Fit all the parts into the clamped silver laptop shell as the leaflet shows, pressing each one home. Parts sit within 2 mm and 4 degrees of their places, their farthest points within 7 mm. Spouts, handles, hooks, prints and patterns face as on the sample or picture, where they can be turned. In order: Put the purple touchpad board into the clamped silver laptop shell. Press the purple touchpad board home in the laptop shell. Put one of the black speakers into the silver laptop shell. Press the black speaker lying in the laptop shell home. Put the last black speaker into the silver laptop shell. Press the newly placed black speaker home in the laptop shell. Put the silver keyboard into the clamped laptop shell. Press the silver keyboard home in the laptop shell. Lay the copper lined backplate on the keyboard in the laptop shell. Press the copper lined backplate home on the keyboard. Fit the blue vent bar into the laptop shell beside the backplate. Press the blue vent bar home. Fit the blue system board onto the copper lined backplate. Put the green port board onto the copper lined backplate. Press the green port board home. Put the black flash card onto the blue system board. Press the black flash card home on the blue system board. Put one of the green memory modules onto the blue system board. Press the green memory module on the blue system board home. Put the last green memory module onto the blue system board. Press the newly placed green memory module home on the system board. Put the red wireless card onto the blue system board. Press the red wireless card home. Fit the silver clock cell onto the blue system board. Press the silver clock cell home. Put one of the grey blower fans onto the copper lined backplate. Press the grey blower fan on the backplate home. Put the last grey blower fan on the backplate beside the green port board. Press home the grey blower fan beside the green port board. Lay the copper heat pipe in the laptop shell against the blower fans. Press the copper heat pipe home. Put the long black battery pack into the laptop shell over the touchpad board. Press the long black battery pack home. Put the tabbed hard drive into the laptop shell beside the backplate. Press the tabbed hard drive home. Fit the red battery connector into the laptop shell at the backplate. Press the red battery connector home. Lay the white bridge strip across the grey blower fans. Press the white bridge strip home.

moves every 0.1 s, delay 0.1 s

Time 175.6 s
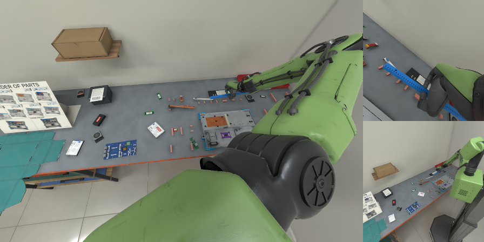C559 R572651386500600502479497598003t518534606i519559608m506545564r490542556e593547319

R494516474500505500500
R492516470500505500500
R492515471500505500500
R493511475500504500500
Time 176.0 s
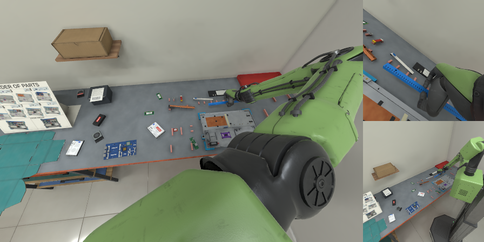C559 R569658375500600503486497599003t518534606i519559608m506545564r490542556e598551314

R494507482
R496503490500501500500
hold
hold
